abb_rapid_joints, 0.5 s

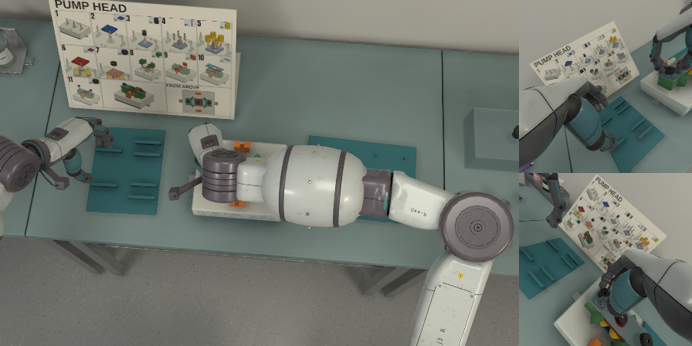R joints 148 18 -101 107 74 -69 76, 698 163 143, 0 -1 -100, 95 33 -1, 17, tips 22 37 153, 33 76 154, 9 74 154. L joints -8 99 54 111 101 -59 18, 680 411 156, -5 -20 -98, -97 24 0, 66, tips 21 -14 154, 34 -101 155, 9 -101 155. Torso joints 292. Base. Camera 250 21 1437, 32 2 -95, 8 -100 1
T_ROB_R: MoveAbsJ [148.5,18.2,-100.8,107.3,74.0,-68.8,76.1], vmax, fine, tool0;
T_ROB_R: g_MoveTo 17.3;
T_ROB_R: Set_thumb [21.8,37.2,153.1];
T_ROB_R: Set_index [33.5,75.6,154.2];
T_ROB_R: Set_middle [9.0,74.3,154.0];
T_ROB_L: MoveAbsJ [-8.3,98.9,54.3,110.9,100.5,-58.7,18.1], vmax, fine, tool0;
T_ROB_L: g_MoveTo 66.5;
T_ROB_L: Set_thumb [21.2,-14.2,153.6];
T_ROB_L: Set_index [33.8,-101.2,154.8];
T_ROB_L: Set_middle [8.7,-101.0,154.6];
Set_torso [292.4];
Set_base [0.0,0.0,0.0];

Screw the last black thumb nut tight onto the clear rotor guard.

T_ROB_R: MoveAbsJ [146.9,15.1,-100.2,101.3,73.8,-68.2,74.0], vmax, fine, tool0;
T_ROB_R: g_MoveTo 22.9;
T_ROB_R: Set_thumb [21.9,34.9,152.5];
T_ROB_R: Set_index [33.6,81.2,154.3];
T_ROB_R: Set_middle [9.0,80.3,154.0];
T_ROB_L: MoveAbsJ [-8.3,99.1,54.2,111.0,100.5,-58.7,18.3], vmax, fine, tool0;
T_ROB_L: g_MoveTo 66.3;
T_ROB_L: Set_thumb [21.3,-14.3,153.6];
T_ROB_L: Set_index [33.8,-101.7,154.8];
T_ROB_L: Set_middle [8.7,-101.2,154.6];
Set_base [0.0,0.1,0.0];
